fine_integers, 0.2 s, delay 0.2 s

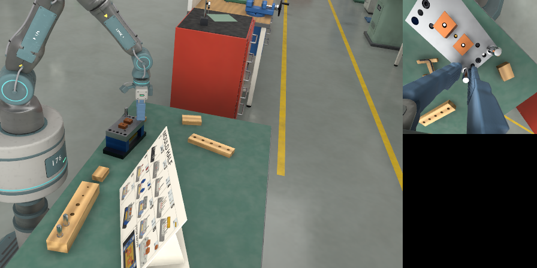R 423 220 112, 0 0 -100, -40 92 0, 18. Base. Camera 906 -1093 924, -14 83 -53, 97 23 11
42259,22001,11181,6364,-30752,-51,1825,0,0,0

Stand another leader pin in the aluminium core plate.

42124,19981,16602,6764,-30665,-43,2325,4,3,1
